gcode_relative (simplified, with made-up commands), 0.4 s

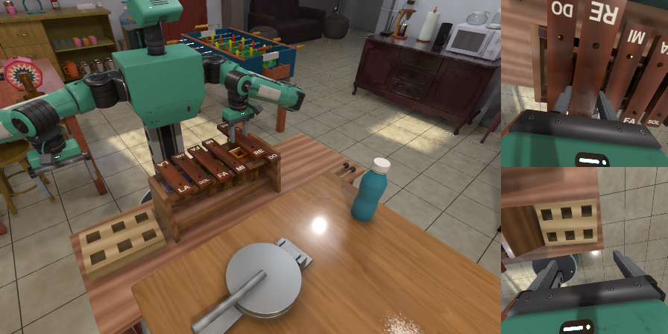R 488 -432 279, 0 1 -100, 9 -100 -1, 110. L 498 121 259, 0 0 -100, 8 -100 0, 48. Base. Camera 1243 -332 800, -65 44 -62, 55 83 2

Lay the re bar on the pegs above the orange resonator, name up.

T1 G91 G1 X-0.2 Y0.5 Z0.3 A0.0 B0.0 C0.0 S110.0
T2 G91 G1 X0.0 Y-6.8 Z-7.7 A0.0 B0.0 C0.0 S38.4
